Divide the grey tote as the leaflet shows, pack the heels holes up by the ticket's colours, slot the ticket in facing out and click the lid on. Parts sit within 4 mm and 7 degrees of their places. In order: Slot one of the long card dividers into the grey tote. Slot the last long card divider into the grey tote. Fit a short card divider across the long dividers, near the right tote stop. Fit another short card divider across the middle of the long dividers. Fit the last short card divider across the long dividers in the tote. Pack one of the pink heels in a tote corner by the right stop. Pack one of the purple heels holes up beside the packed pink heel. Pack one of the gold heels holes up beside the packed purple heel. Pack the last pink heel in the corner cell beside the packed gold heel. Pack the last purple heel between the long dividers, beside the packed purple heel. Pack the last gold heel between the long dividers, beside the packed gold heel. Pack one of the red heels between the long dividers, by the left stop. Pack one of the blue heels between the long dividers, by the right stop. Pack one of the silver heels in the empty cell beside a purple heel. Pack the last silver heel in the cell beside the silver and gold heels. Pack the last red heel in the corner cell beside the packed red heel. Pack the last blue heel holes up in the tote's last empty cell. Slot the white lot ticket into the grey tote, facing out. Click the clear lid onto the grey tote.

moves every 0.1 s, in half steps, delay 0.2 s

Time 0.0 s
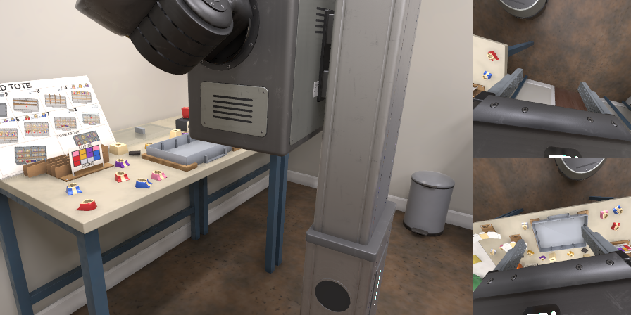C519 R492528549500600500448500414110e551434552 L383541385500600500448500415110e407444334

hold
B500500497
B500500490
B500500479
R503500501 B500500468
L501498504 B500500458
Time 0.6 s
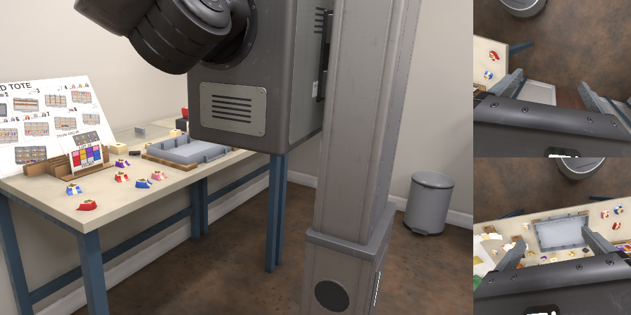C519 R496528550500600500446500416110e554434551 L383541389500600500446500416110e405444337

B500500449
R503500501 B500500441
L501500502 B500500435
R502500499 B500500428
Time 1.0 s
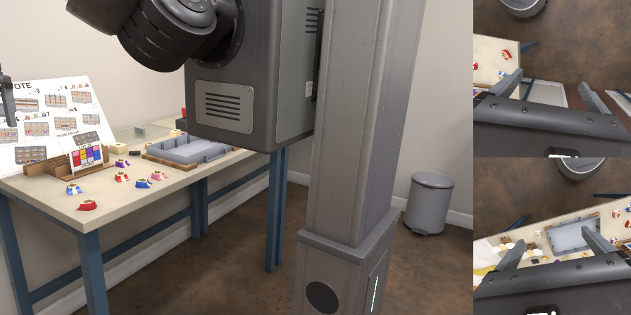C519 R516528553500600500435500424110e574434546 L381541410500600500434500425110e395443356

R502500499 B500500422
B500500419
B500500417
R502500499 B500500417
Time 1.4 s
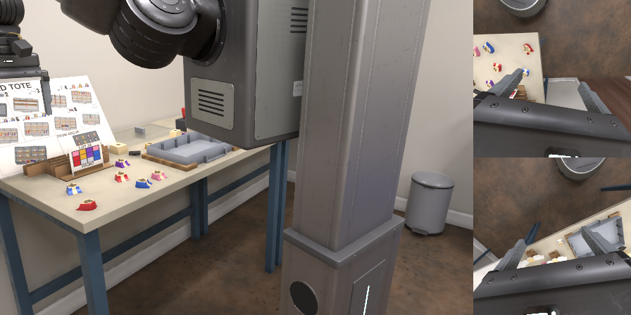C519 R547528553500600500420500441110e602434533 L384541443500600500419500441110e386443387

L500500500 B500500416
B500500420
B500500422
B500500426
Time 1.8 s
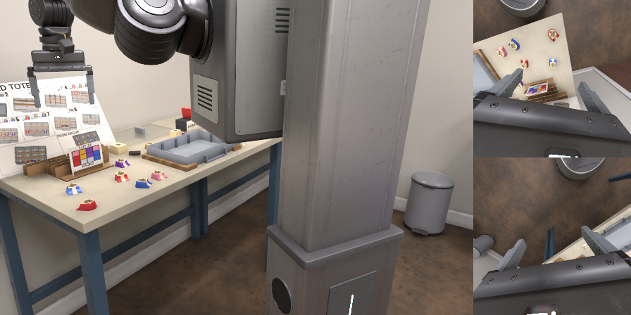C519 R580528545500600500408500461110e629434512 L395541477500600500408500462110e384443422

B500500434
L499500498 B500500440
L499500496 B500500449
R498498501 B500500457
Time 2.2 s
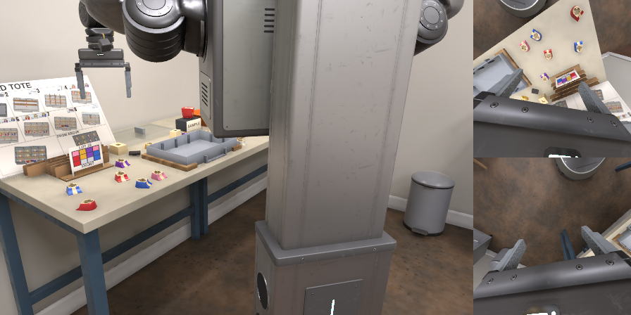C519 R605528532500600500402500480110e646434491 L411541502500600500402500481110e389443450

B500500468
R498500501 L497500499 B500500479
R496500501 B500500489
L495500497 B503500499
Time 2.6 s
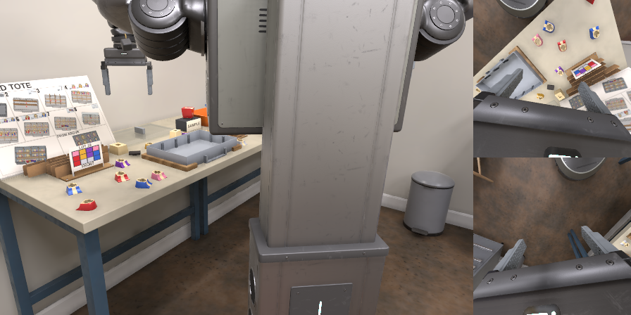C519 R617528524500600500400500490110e654434479 L420541513500600500400500491110e393443464

B512500510
L498502501 B524500522
R496502508 B537501532
L497506509 B547502541
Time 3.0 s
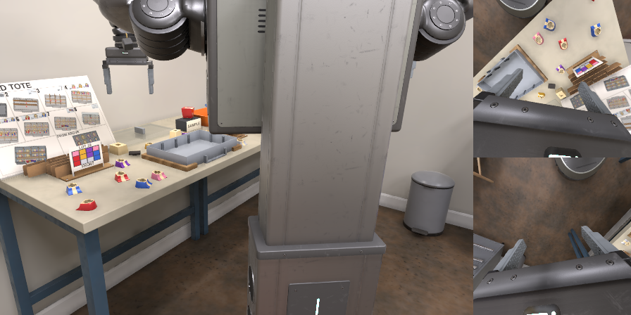C519 R614527529500600501401500488110e652434486 L417540514500600501401500489110e391444466

B556502547
B562503551
R497498499 B566503555
B568504558
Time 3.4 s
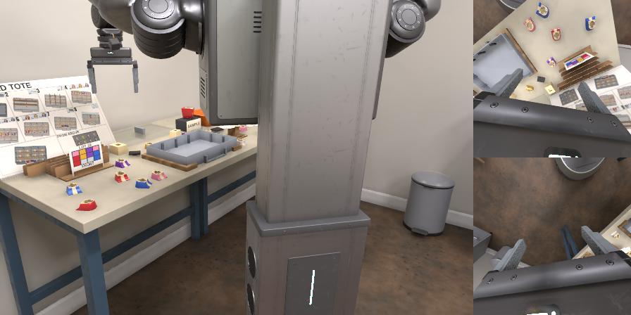C519 R594528563500600500403500475110e637434523 L401541522500600500403500476110e382444469

B566504556
B564503554
B557503546
B549502540
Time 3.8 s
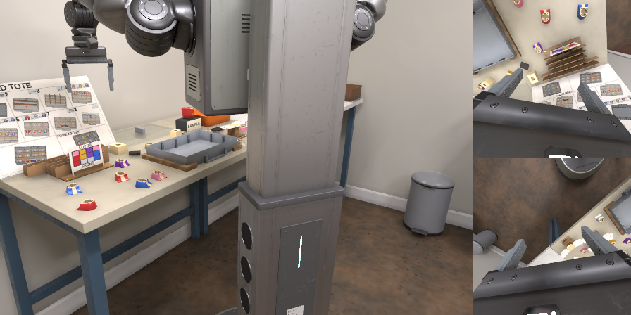C519 R566528596500600500408500461110e619434558 L383541526500600500408500461110e373444470

B540502534
B529501523
B516501513
R507498496 L504498499
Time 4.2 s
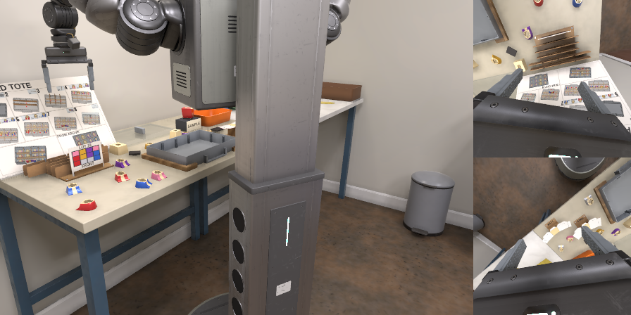C519 R542528618500600500413500451110e597434589 L368541528500600500413500451110e364444472

R508498493
hold
hold
hold
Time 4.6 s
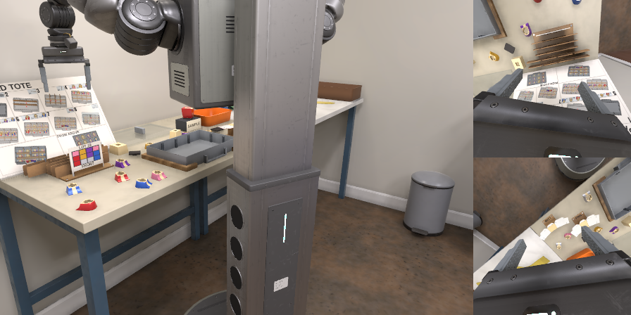C519 R541527619500600500413500450110e593434594 L367540528500600500413500450110e362444472

hold
hold
hold
B500500500
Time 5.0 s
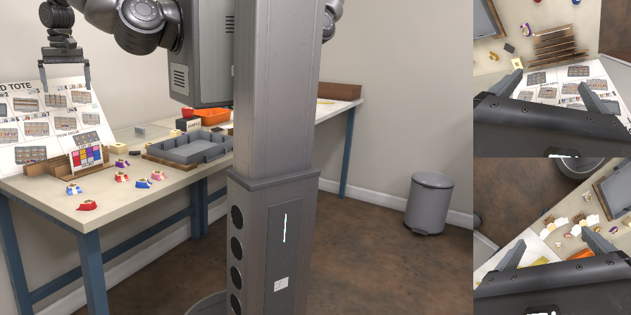C519 R540528620500600500414500450110e593434594 L366541528500600500413500450110e362444472

hold
L495500497
L490496495502500499500
L486492490504500501500
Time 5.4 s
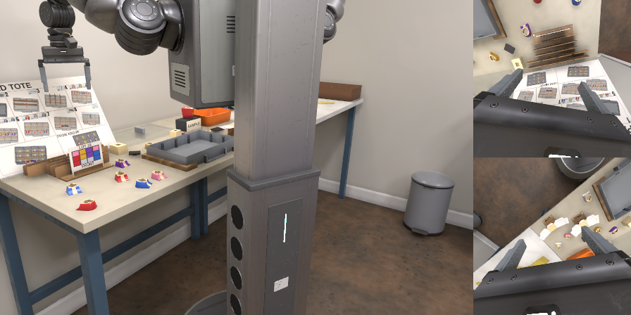C519 R540528620500600500413500450110e593434594 L366541528500600500413500450110e362444472

L483490484504500501500
L480490481504500501500e503496468
L473490479506500500500e503496461
L470488478508500500500e502498453
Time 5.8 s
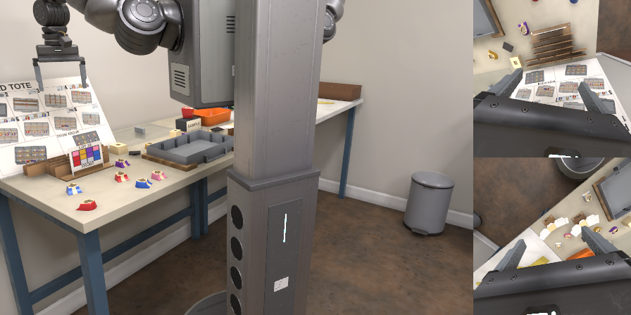C519 R540528620500600500413500450110e593434594 L363539525500600503413501450110e362444466

L470488472508500500500e500506446
L469488468511502501500e501510441
L468490466513502500500e501514435
L470494465514504498500e502518432
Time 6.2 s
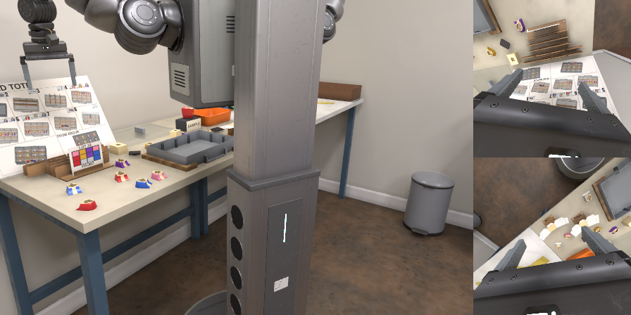C519 R540528620500600500413500450110e593434594 L357537521500600508413504451110e362444459

L473500467514504498500e502526432
L475502468514506498500e502532432
L478506469516508497500e501538430
L483512472518510497500e500548431
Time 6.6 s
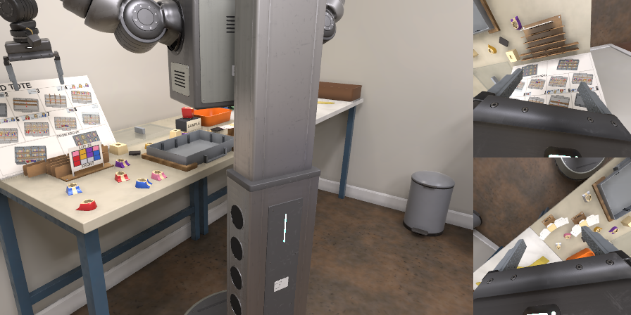C519 R540528620500600500413500450110e593434594 L351536513502598519412511454110e362450442

L489518478520512496500e498558434
L493524485522514495500e498566440
L498528494524516495500e497572451
L506532506524520495500e495578456
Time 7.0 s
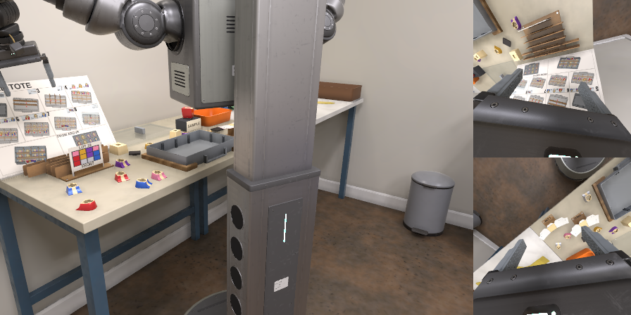C519 R540528620500600500414500450110e593434594 L348539509507595530409519462110e361458431

L516536518525524494500e492584467
L522536531526528496500e488590483
L528536544527530498500e486590496
L537534558529534499500e484590509
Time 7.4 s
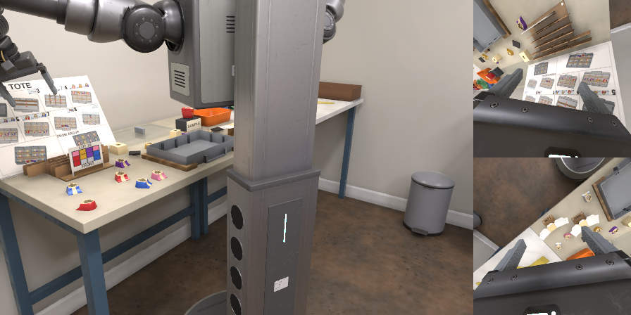C519 R540528620500600500414500450110e593434594 L350546512518587546406528483110e360477422

L544528568530538501500
L553522576528540504500e480582536
L560520578527542506500e479568546
L564514578524546511500e479556559
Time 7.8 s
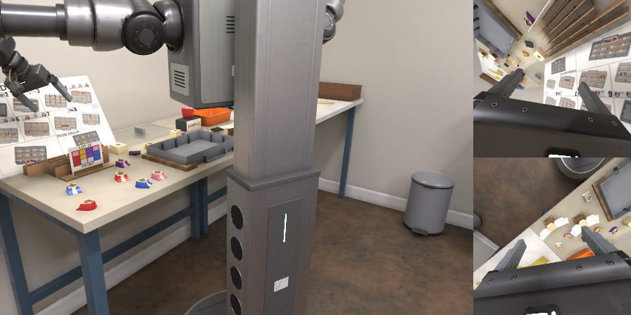C519 R540528620500600500413500450110e593434594 L359552524531577556405528514110e356495426

L569512568519548513500e479550567
L572510557514550517500e479536574
L571512545508550520500e479516575
L565510534505552524500e481504579
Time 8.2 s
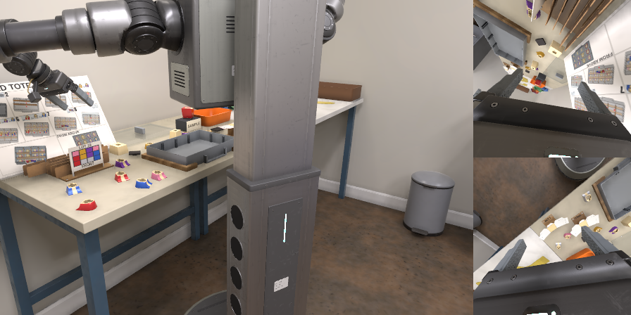C519 R540528620500600500413500450110e593434594 L373555538543572554414516548110e352506439

L560510523503552529500e483492579
L550508514501554531500e486480576
L539504505500554534500e486468578
L525500501499554536500e491458572
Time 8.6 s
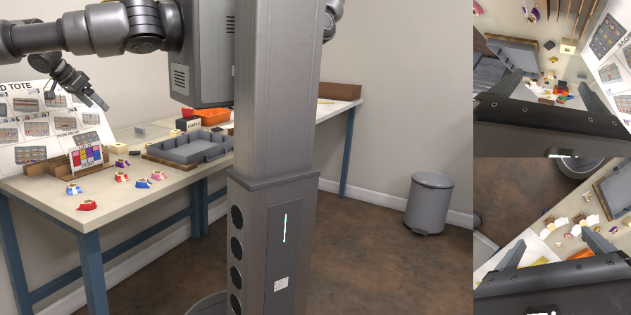C519 R540528620500600500413500450110e593434594 L384557543547578542432502573110e349506451

L509498495499556538500e494454567
L493496492502562539500e495446558
L477492488504564539500e502440546
Re500500500 L464490486503566537500e503438537
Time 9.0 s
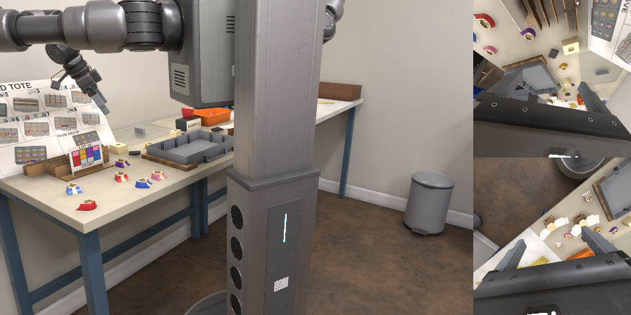C519 R540528620500600500413500450110e593434594 L388557543538589525467488594110e348498465

L457488484502564535500e504442528
L452490481503562530500e507450517
L453484483503558524500e506452506
L455488483500554521500e506456505
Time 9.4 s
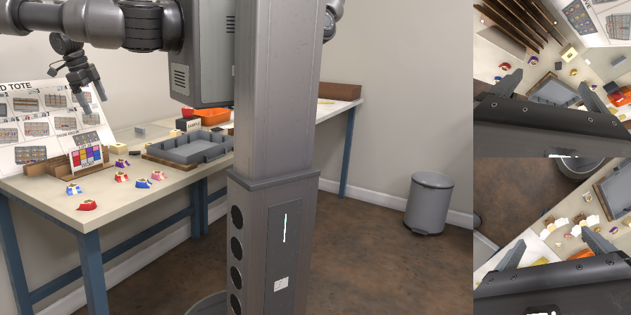C519 R540528620500600500413500450110e593434594 L380555540522597512520483596110e348484473

L457486482500550519500e504464501
L457486482499546517500e506464498
L459486483498542515500e505468496
L464486484498540513500e505470496
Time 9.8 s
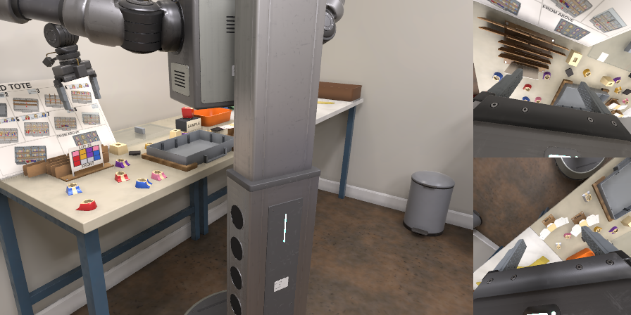C519 R540528620500600500413500450110e593434594 L371552537513599507555487583110e350476473

L466486483497536511500e505474494
L467486483497532509500e505478494
L470486484499530509500e506476494
L475488487498526507500e505482494
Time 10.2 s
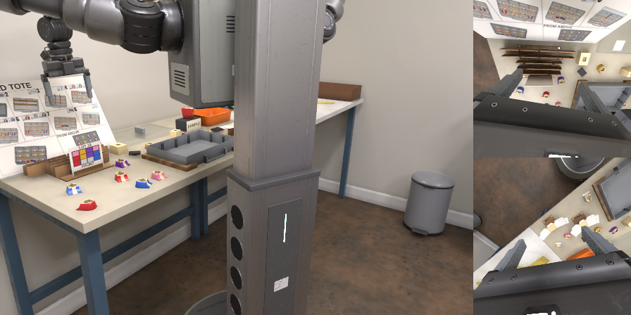C519 R540528620500600500414500450110e593434594 L363550533506600503575494566110e351471472

L479490488498522507500e505484496
L482490489497518505500e504486499
L484492490497514505500e503486497
L487494493499510503500
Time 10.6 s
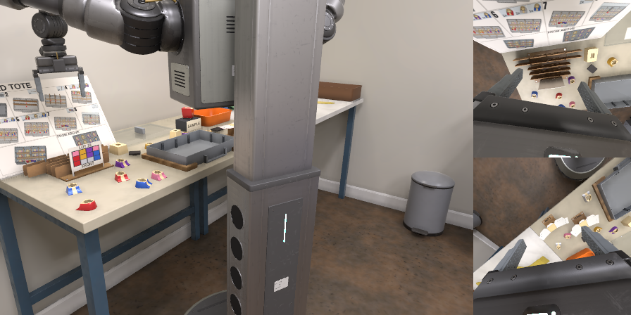C519 R540528620500600500413500450110e593434594 L359548531502600501584498554110e351468471

L492496494499508503500
hold
hold
L500504500500502500460
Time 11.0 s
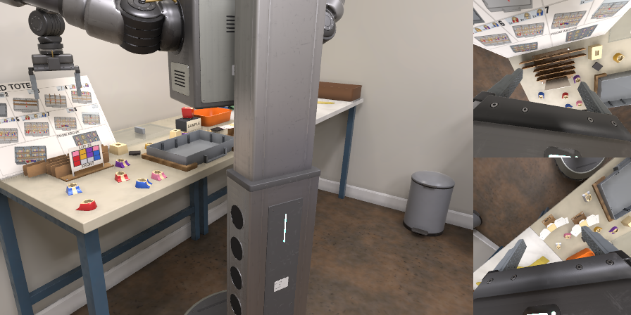C519 R540528620500600500413500450110e593434594 L357546530500600500588500548110e352466471

L500518500500516500460e501498504
L500540500500534500460e499504504
L500568500500556500460
L500590500500574500460
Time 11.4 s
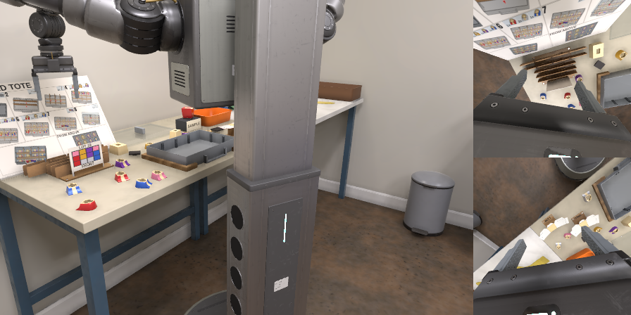C519 R540528620500600500413500450110e593434594 L357550530500600500593500538080e352466471

L498602501500584500460
L500602500500586500461
L500598500500582500500e490558516
L500588500502574499500e490564509
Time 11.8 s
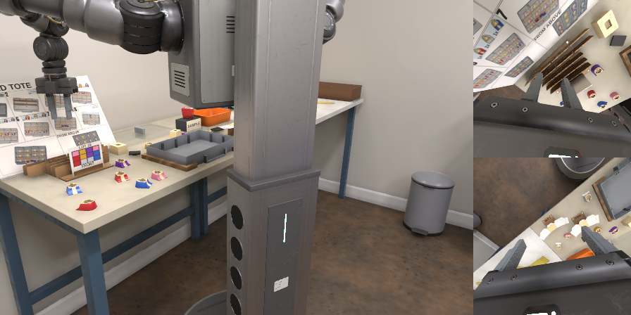C519 R540528620500600500413500450110e593434594 L357567530500600500600500491030e350472474

L500568500502558499500
L500546500503540501500
L500522500501520502500
L502506499e499510498
